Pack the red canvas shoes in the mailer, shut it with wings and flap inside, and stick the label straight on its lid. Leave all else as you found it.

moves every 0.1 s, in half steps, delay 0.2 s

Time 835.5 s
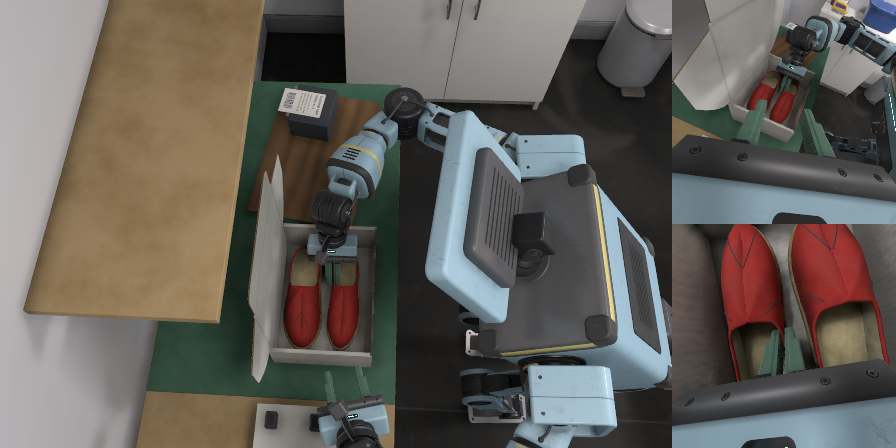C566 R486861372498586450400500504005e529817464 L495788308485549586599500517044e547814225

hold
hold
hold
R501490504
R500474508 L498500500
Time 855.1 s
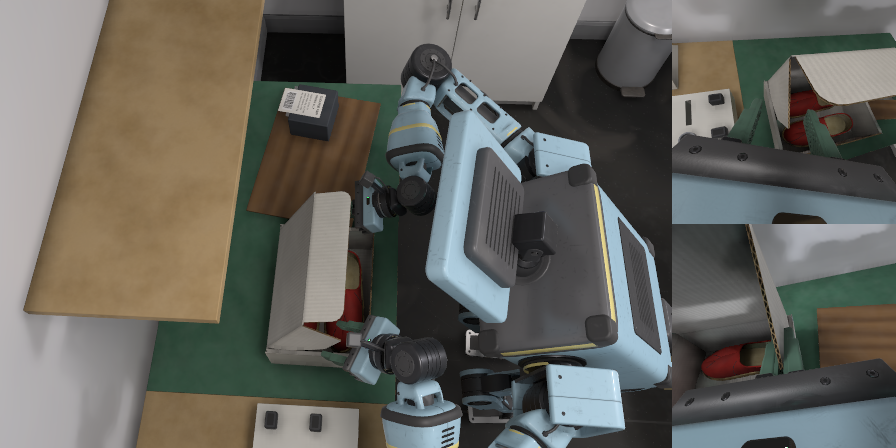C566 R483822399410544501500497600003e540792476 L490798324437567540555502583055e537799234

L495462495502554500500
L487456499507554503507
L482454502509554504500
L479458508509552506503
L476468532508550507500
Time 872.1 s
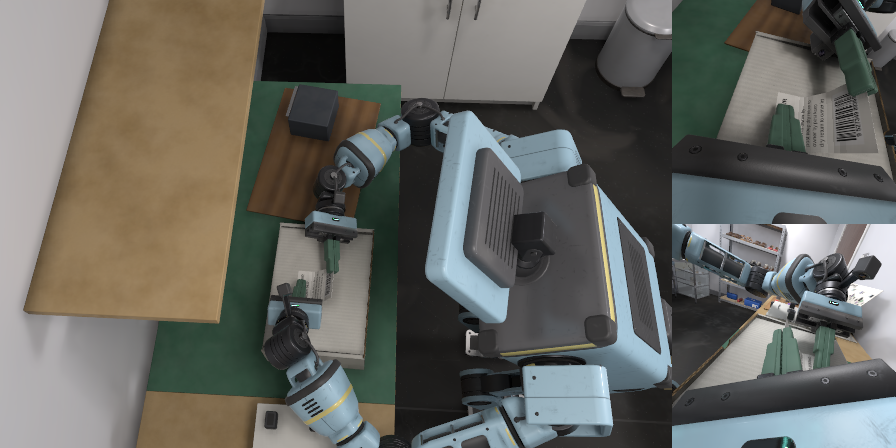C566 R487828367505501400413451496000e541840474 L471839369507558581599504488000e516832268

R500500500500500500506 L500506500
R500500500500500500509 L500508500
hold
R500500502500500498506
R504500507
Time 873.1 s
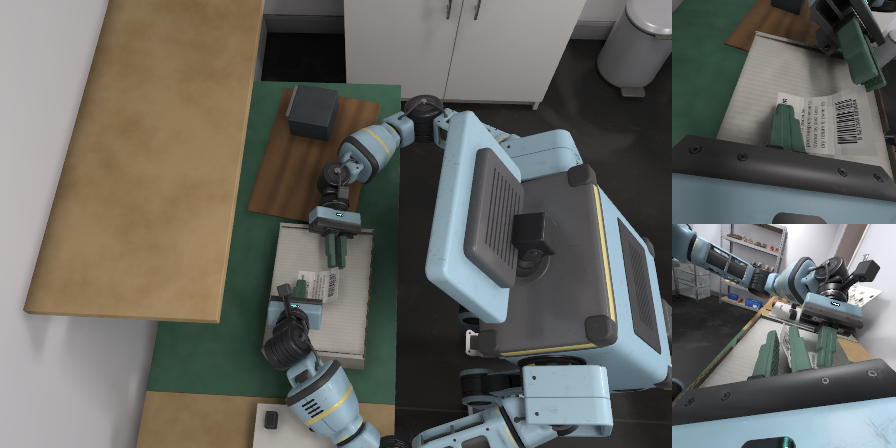C566 R491827373504501400413451496028e546839478 L471839369507557582599504488000e516832268

R517472590e547472547 L520508498
R509468602500500500528e548468545 L530508496
R503468604e544474536 L534508497
R502474598500498500513e536480527 L534508497
R501482573e524484519 L534508497
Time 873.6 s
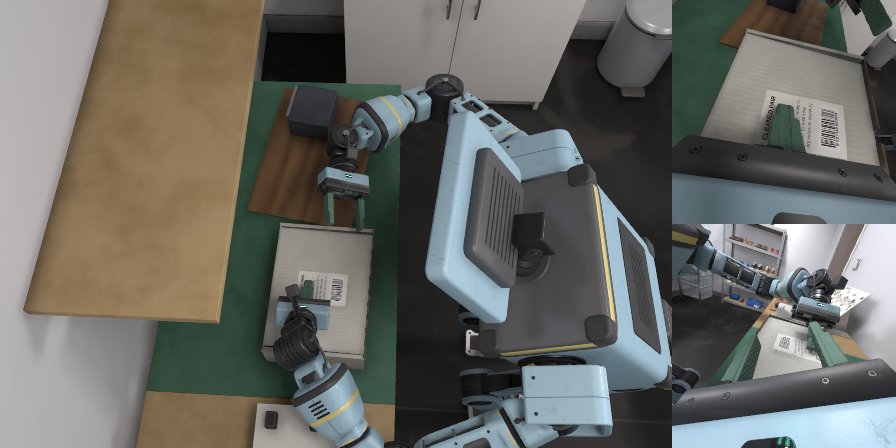C566 R494820397504501400413451496070e558833490 L477839368507557582599504489000e518833265

R499488543 L536510497
R498494519 L536510497
L534510495
L534508497
L532508497
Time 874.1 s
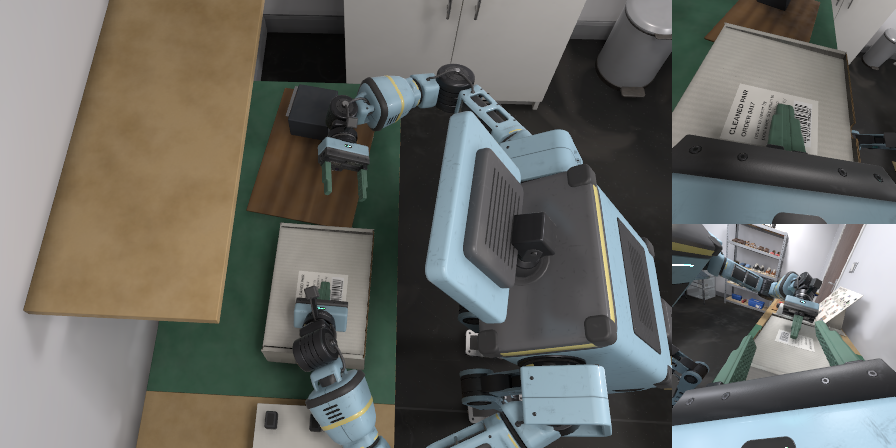C566 R494817409505501400413451495077e562830493 L486839367507557582599505489000e521835259

L524508497
L514508499
L502508500
L492506500
L482506502
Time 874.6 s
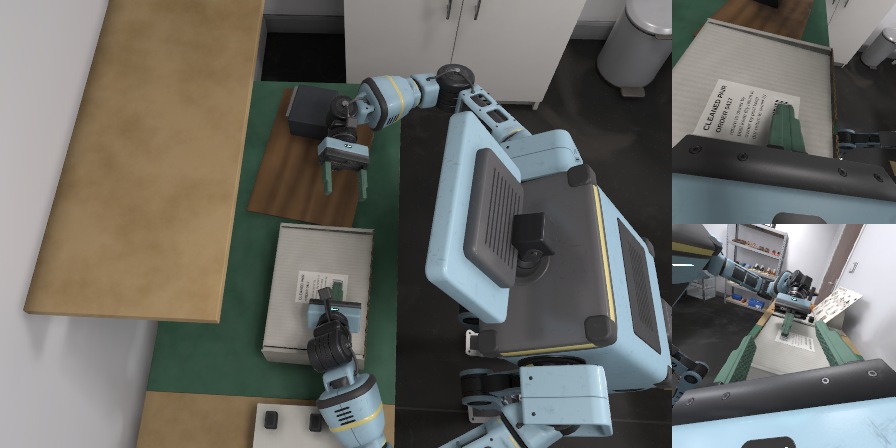C566 R494817408505501400413451495077e562830493 L491840367507557582599505489000e522835257

L472506502
L466506503
L462506504
L462506504
L464506503
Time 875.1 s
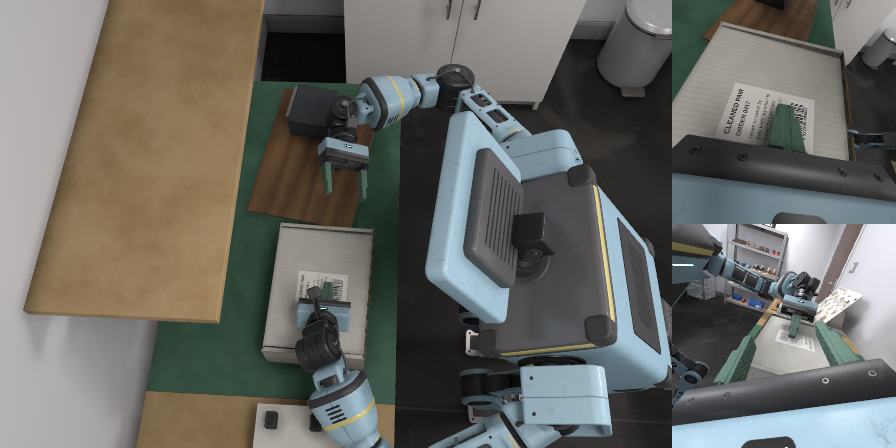C566 R494817408505501400413451495077e562830493 L484839368507557582599504489000e520835261

L462506502
L462506502e490488520
L464506503
L468506503
L476506503
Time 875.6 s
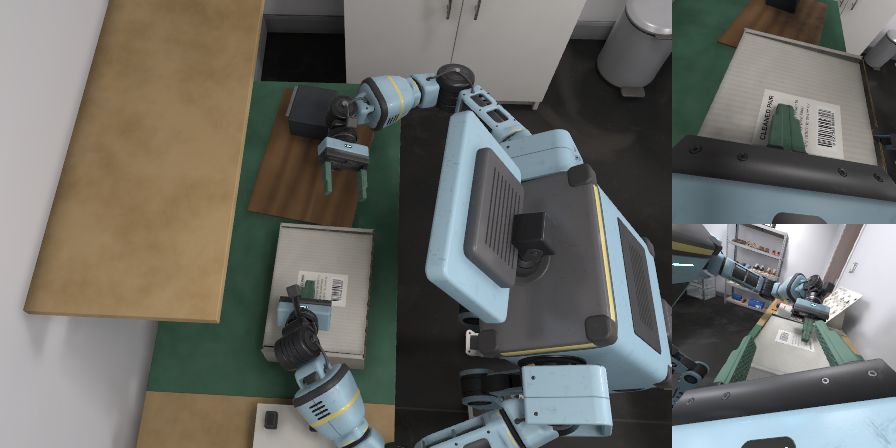C566 R494817408505501400413451495077e562830492 L474839369507557582599504488000e517832266

L484506501
hold
hold
hold
L498496500
L500482498500500498508
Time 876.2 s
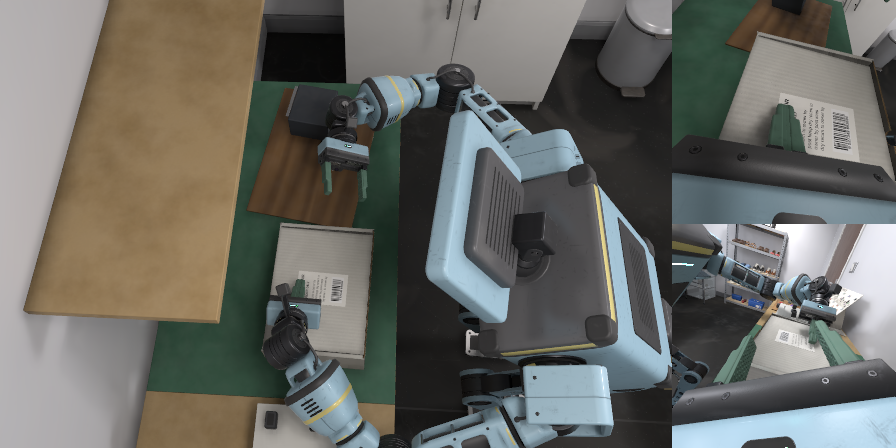C566 R494817408505501400413451495077e562830492 L470839369507557582599504488000e516832269

L503462485500498498500
L507450464500494500516
L511454436500488500500
L515462413502482500519
L518468398502480500500
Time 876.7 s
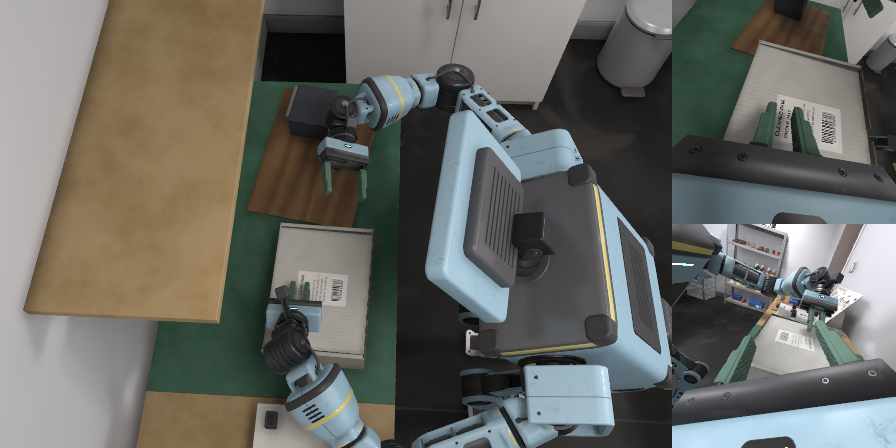C566 R494817409505501400413451495077e562830492 L471830361504558581600503493022e518828262

L519472394502482498520
L519472394502480498500
L519472394502480498519
L519472396500482498500
L517476406500484498507
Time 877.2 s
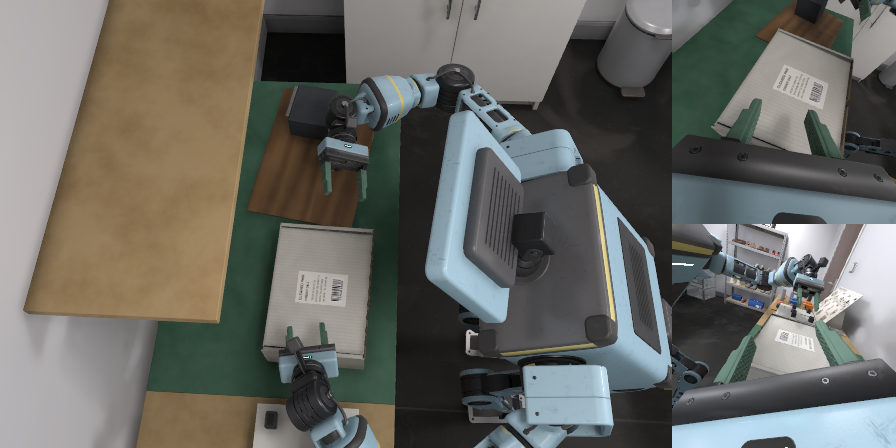C566 R494817409505501400413451495077e562830492 L476821332488557582599502513070e533825238

L510482432502488500500e548484455
L506490460502492500500
L502496481
hold
L500500500
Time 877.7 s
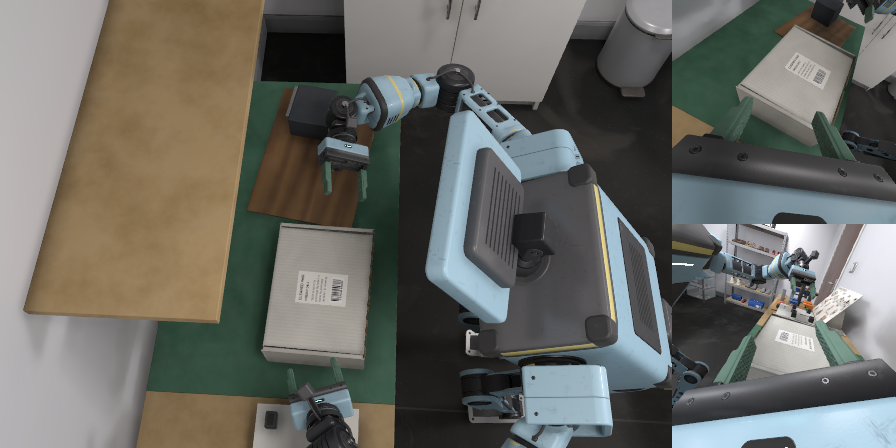C566 R494817408505501400413451495077e562830492 L478818316480556580597501523077e544822228

hold
hold
hold
hold
hold
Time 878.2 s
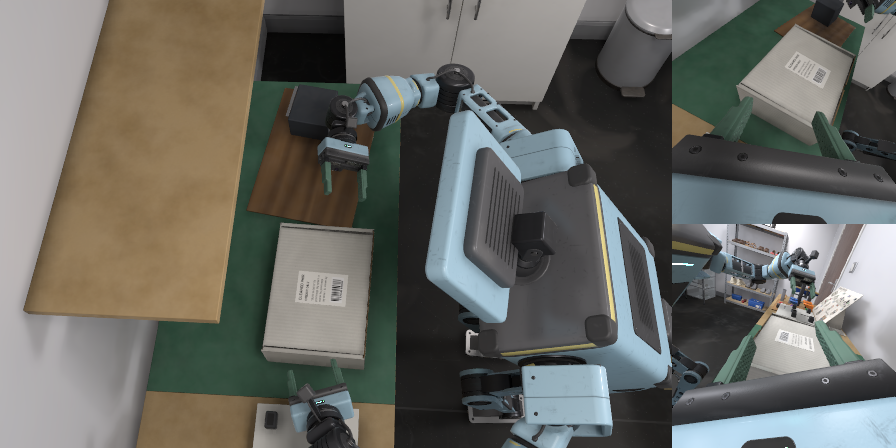C566 R494817408505501400413451495077e562830492 L478818316480556580597501523077e544822228

hold
hold
hold
hold
hold
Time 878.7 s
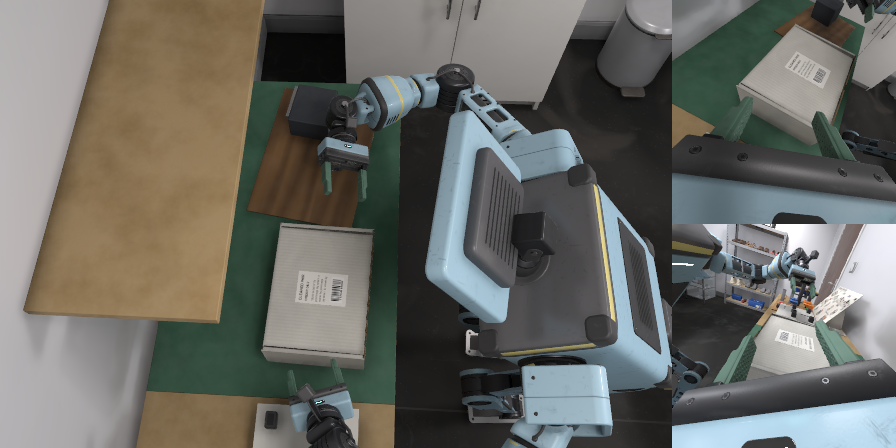C566 R494817408505501400413451495077e562830492 L478818316480556580597501523077e544822228

done
